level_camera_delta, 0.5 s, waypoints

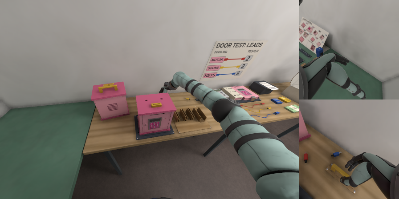R 101 468 548, -28 91 -30, -26 23 94, 26, tips 13 20 104, 20 59 105, 5 59 105. L -481 117 110, -59 50 64, 55 -33 77, 81, tips 13 10 103, 18 -89 104, 3 -89 105. Base. Head -10 32. Camera 527, 2 67 75, 100 -3 0

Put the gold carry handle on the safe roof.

R500517500500499500501t500500500i500500500 L500500500500500501500 B500500500
